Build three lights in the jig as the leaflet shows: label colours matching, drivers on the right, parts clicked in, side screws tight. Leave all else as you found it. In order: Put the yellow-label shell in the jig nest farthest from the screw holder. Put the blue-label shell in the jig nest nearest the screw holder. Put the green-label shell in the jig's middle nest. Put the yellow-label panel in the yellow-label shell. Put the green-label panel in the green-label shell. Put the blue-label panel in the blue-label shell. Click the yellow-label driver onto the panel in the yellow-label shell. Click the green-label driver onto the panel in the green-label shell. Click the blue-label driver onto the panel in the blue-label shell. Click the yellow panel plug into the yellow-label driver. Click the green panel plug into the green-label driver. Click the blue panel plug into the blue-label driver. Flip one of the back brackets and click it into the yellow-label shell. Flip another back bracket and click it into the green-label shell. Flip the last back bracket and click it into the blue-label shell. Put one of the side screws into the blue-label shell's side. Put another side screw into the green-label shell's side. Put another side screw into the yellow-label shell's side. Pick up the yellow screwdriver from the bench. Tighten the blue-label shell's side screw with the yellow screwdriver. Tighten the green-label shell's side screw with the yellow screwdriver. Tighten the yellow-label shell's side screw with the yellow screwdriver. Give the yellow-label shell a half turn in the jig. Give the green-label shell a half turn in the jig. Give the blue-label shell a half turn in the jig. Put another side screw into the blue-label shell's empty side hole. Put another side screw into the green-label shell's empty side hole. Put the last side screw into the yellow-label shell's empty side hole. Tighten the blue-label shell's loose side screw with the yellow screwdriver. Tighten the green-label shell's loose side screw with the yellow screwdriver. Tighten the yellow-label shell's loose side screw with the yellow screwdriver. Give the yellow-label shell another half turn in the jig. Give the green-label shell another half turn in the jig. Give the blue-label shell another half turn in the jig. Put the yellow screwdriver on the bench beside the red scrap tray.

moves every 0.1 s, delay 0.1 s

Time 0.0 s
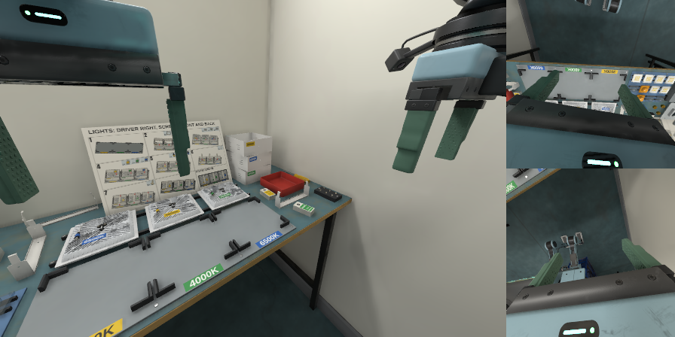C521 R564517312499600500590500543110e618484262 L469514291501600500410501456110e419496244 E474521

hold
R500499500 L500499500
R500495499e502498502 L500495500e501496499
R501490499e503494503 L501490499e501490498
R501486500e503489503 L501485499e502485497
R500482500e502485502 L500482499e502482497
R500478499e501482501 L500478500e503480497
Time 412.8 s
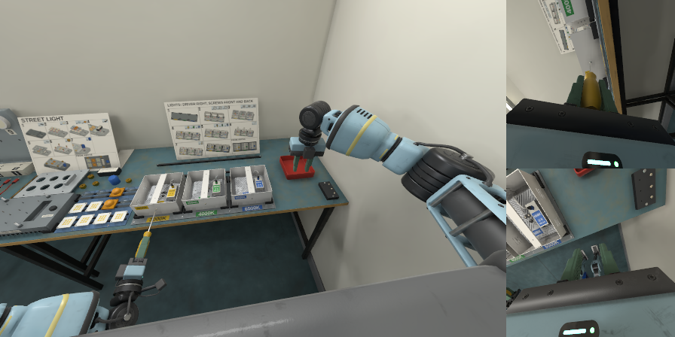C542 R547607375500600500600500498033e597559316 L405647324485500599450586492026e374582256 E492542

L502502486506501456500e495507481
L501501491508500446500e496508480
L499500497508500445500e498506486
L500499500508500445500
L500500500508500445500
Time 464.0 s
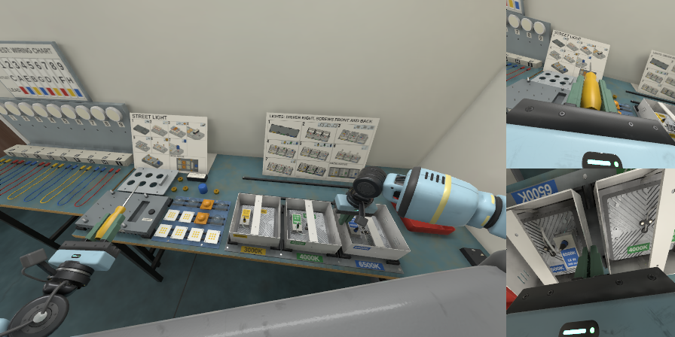C542 R584641338500600500401500512002e634564284 L404603321502500600600500498026e358557225 E492542

R502510499
R503507500
hold
hold
hold
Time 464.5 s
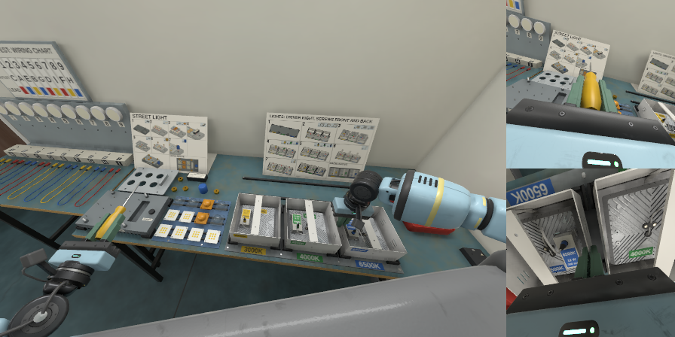C542 R584644338501600500401501512002e633565285 L405603321502500600600500498026e358557225 E492542

R503503500500500500511
hold
hold
R499499500
R499497500
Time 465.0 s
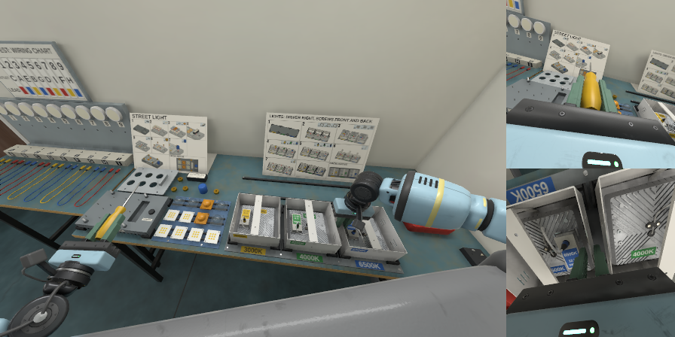C542 R585645338501600500401501512013e633565284 L404603321502500600600500498026e358557225 E492542

R500485500
R500473500
R500470500
R500475499
R500484500
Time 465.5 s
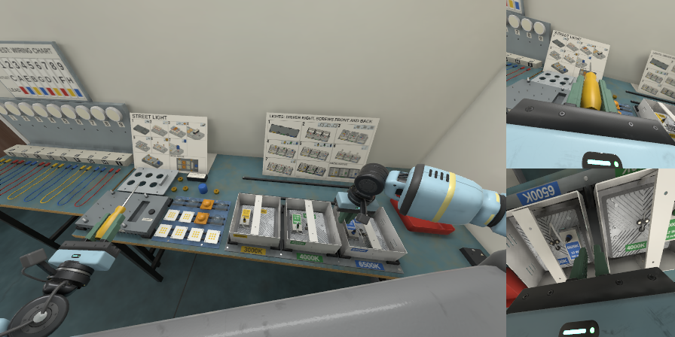C542 R585636338501600500401501512013e635562283 L404603321502500600600500498026e358557225 E492542

hold
hold
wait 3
R500500501
hold
hold
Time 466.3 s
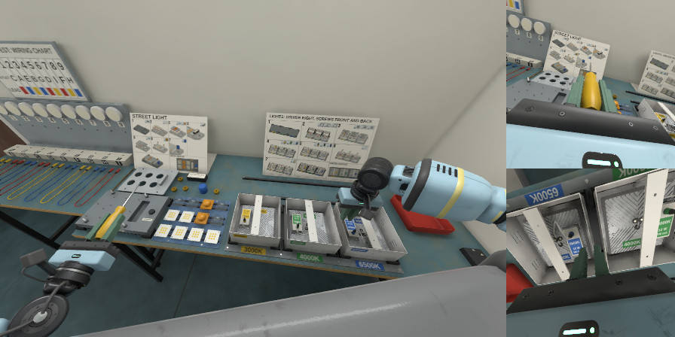C542 R585632338501600499401501512013e635561283 L405603321502500600600500498026e358557225 E492542

hold
B497498501
B488492504
B476484507
B465477511
B456471513
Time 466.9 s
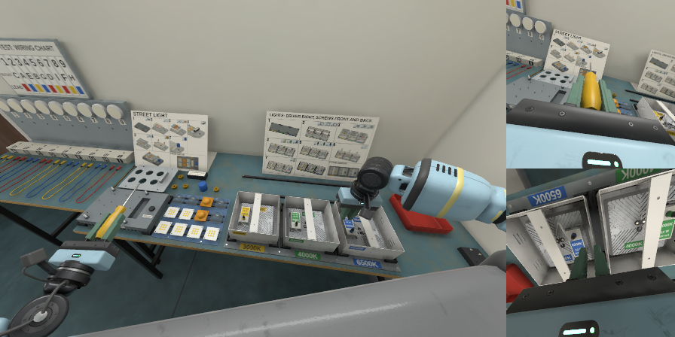C542 R585632338501600499401501512013e636561282 L405603321503500600600500497026e359556224 E492542

B453469515
R500500500 B453469515
B458472513
B465476510
B476484508
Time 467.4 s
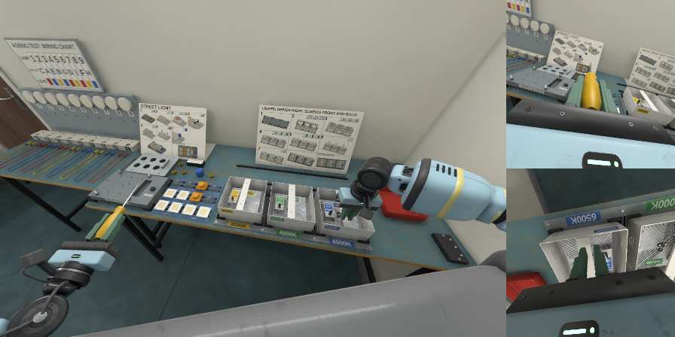C542 R584632339501600500401501512013e636561283 L404602321502500600600500498026e359557224 E492542

B488492504
R497500503500500500500
hold
hold
hold
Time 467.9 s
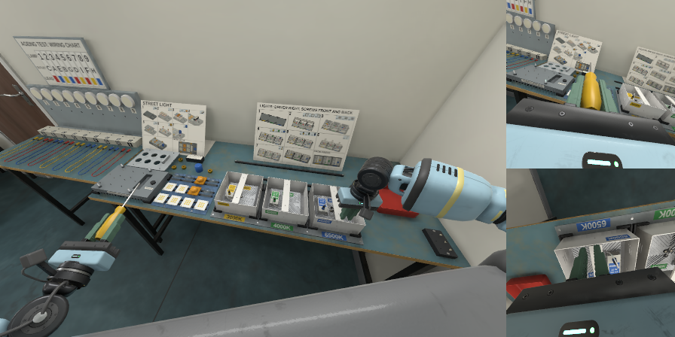C542 R585632339500600500401500512013e636561283 L405603321502500600600500498026e358557225 E492542

hold
hold
hold
hold
hold
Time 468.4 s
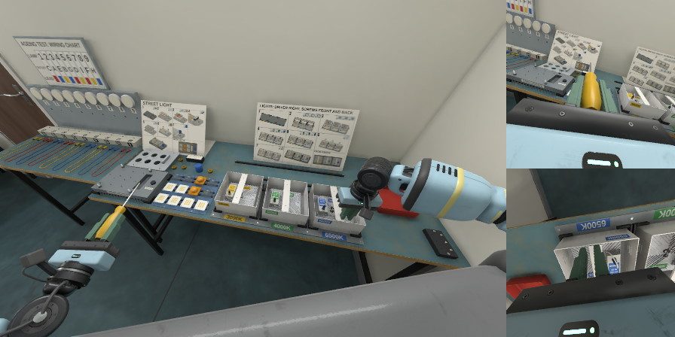C542 R585632339500600500401500512013e635561283 L405603321502500600600500498026e358557225 E492542

R514498498499514499500
R529497497498529499500
R540496496498540498500
R545496495497545498500
R544497495497547498500
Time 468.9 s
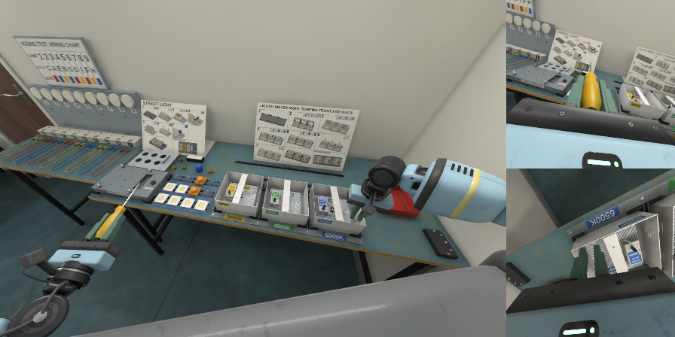C542 R595631338502600497412503547013e638559278 L405603321502500600600500498026e358557225 E492542

R540499494497548498500
R536502493497548498500
R534504493497548498500
R531506492497548498500
R529507492497547497500
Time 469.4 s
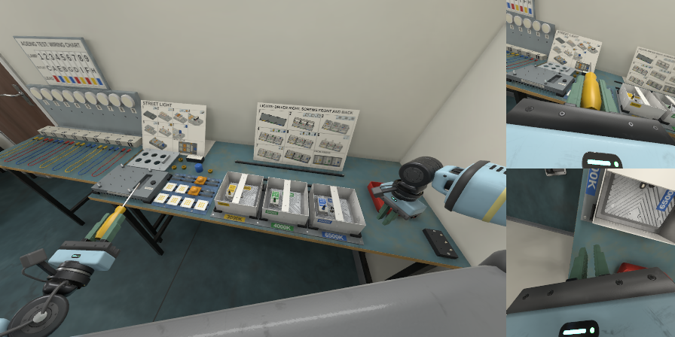C542 R616631334500600491482509598013e643555270 L404603321502500600600500498026e358557225 E492542

R528507492497547497500
R528507493497548497500
R528508493497548497500
R528508493498548497500
R528508494498547496500
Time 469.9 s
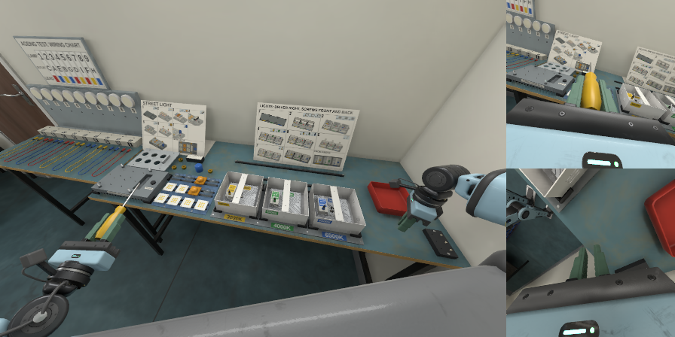C542 R632635330495599488566512574013e644553265 L404603321502500600600500498026e358557225 E492542

R529508494498547496500
R529508493498548496500
R529507493498548496500
R529508493498547496500
R529508494499547496500
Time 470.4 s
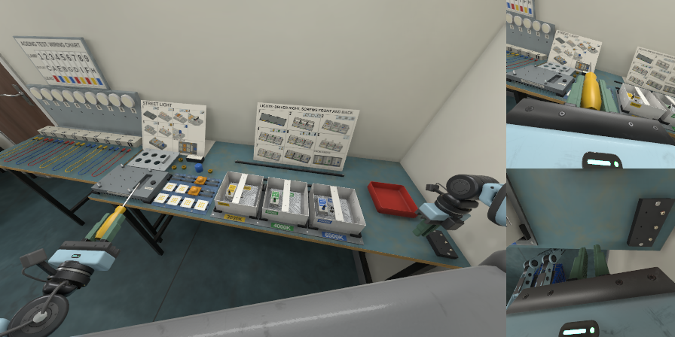C542 R648639326492599490600507493013e645552262 L404603321502500600600500498026e358557225 E492542

R529508493499548495500
R530507493499548495500
R530507493500548496500
R530507493501547496500
R530507493501547495500
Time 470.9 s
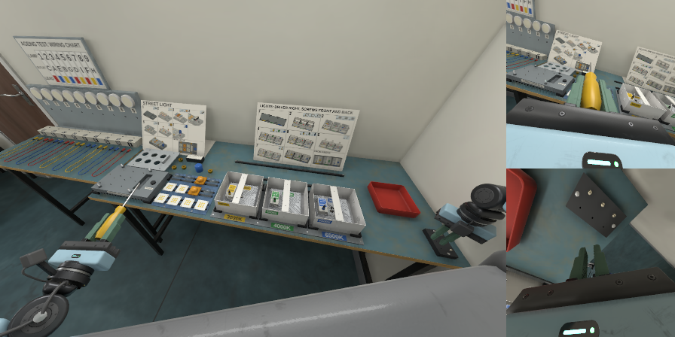C542 R665644322494600496549499413013e646552261 L404603321502500600600500498026e358557225 E492542

R529507493501546495500
R524506494501538497500
R519504495501529498500
R510502497501516498500
R503501499500505499500
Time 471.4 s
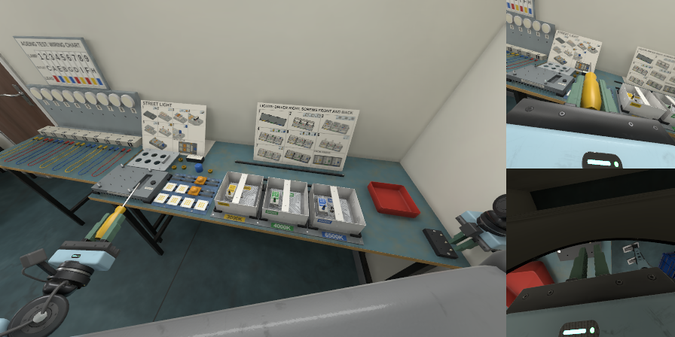C542 R678647319499600500482500402013e646553261 L404603321502500600600500498026e358557225 E492542

hold
hold
hold
R500509500
R500517499
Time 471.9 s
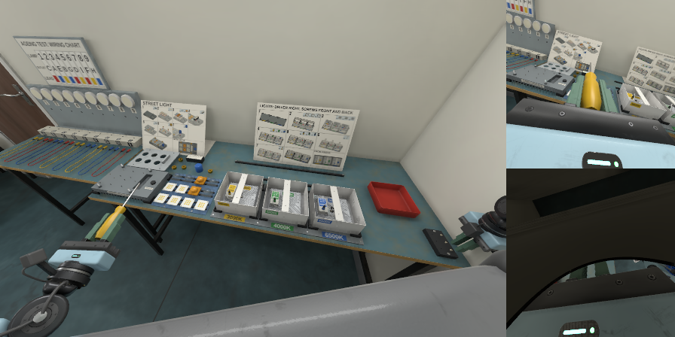C542 R678647319500600500480500402013e646553261 L404603321502500600600500498026e358557225 E492542

R500517499500501500500
R500511500
R500505501
hold
hold
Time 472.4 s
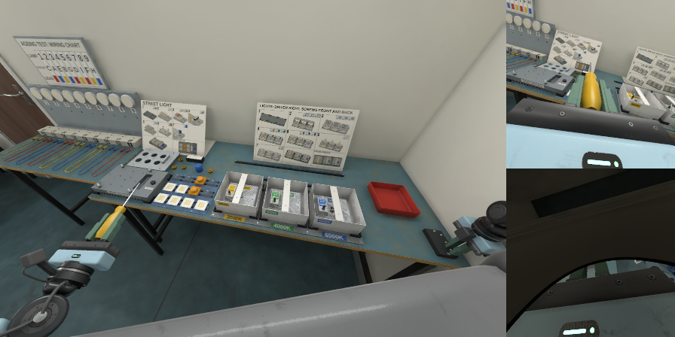C542 R678653319500600500480500402013e645557263 L405603321502500600600500498026e358557225 E492542

R500500500500500500487
hold
hold
hold
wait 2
R500492500
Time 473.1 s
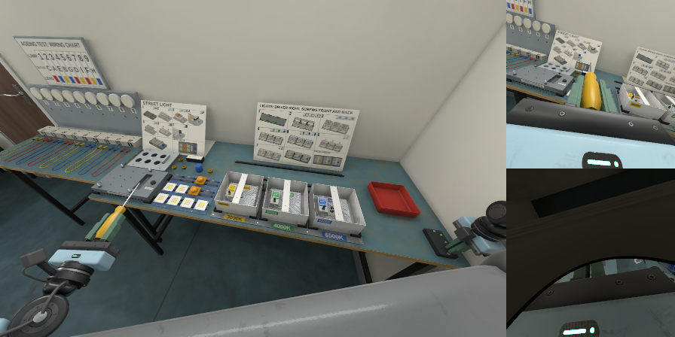C542 R678653319500600500480500402005e645557263 L404603321502500600600500498026e358557225 E492542

R500485500
R500482500
R498484499499497500500
R488489499495485498500
R476495499491472497500
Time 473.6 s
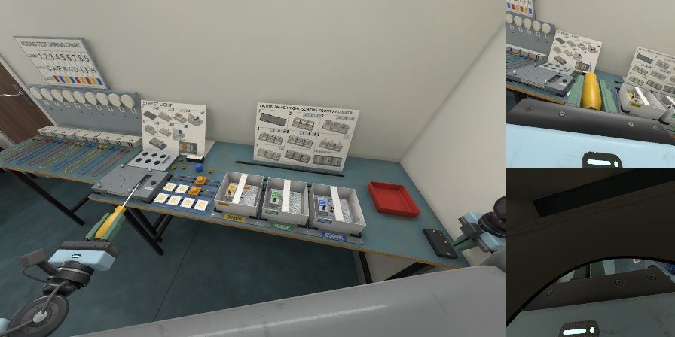C542 R678647319500600500481500402005e646553261 L404603321502500600600500498026e358557225 E492542

R467498498487462496500
R463497498485456495500
R464496498485454493500
R468496499485453492500
R473496499484454490500
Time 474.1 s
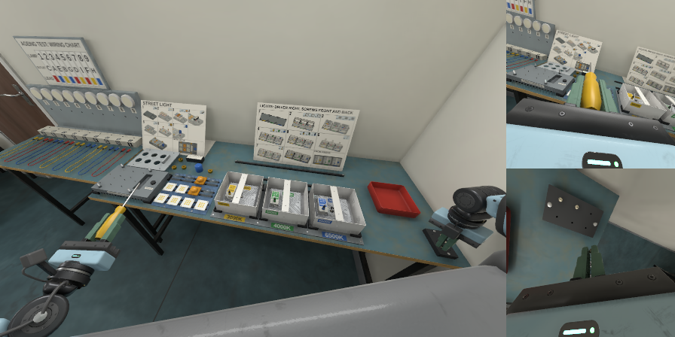C542 R661644318516597482548476416005e646553261 L404603321502500600600500498026e358557225 E492542

R477496500485455488500
R479496502486455486500
R479497503486455485500
R478498503486456483500
R477498504486456482500
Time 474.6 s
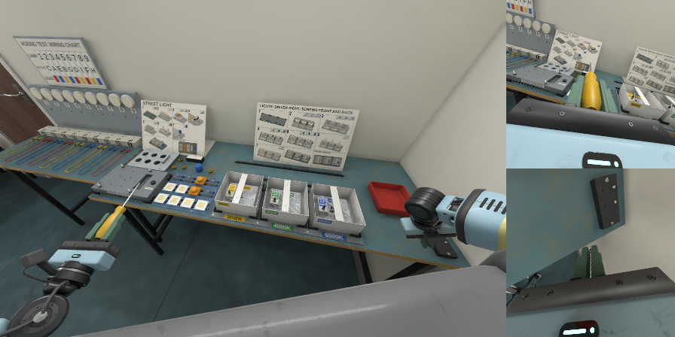C542 R648642319554583486583445489005e644557265 L405603321502500600600500498026e358557225 E492542

R474499505487456480500e495513509
R472499506488457479500
R468498506489457477500
R463499505491458476500
R458499506493459474500
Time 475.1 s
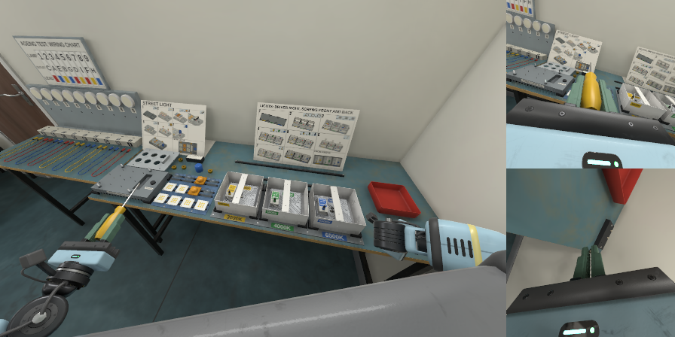C542 R634641321578558525535427559005e641565269 L405603321502500600600500498026e358556225 E492542

R454499507496460473500
R450500509499461473500e485525512
R449502509502463474500e483524514
R452505510504469477500
R456508510504474481500
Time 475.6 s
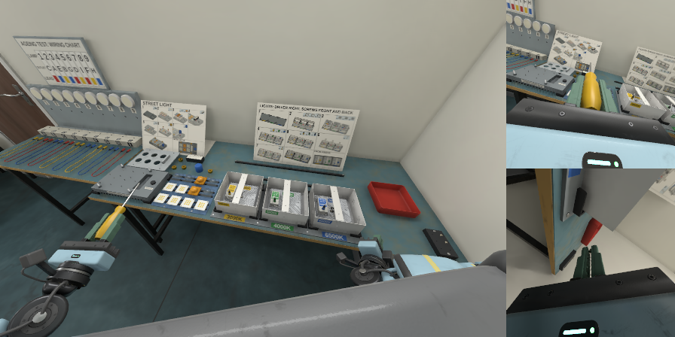C542 R608641325560524576452435559005e634578275 L404603321502500600600500498026e358557225 E492542

R459508511504477484500
R461509510505479485500e485518504
R464509509505481487500e486516503
R469509507503484489500
R482506504501491493500
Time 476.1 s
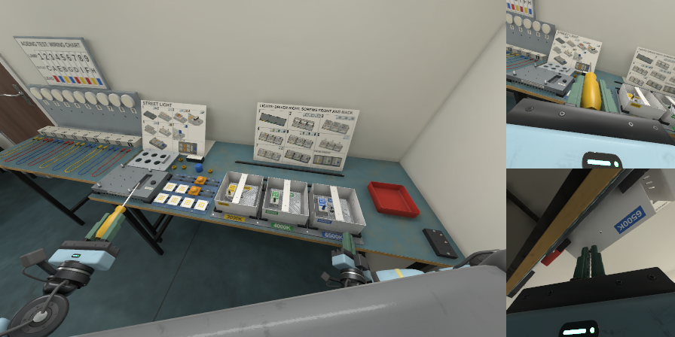C542 R586646330526503596415453524005e625589279 L404603321502500600600500498026e358557225 E492542

hold
R500500500500499500500
hold
hold
hold
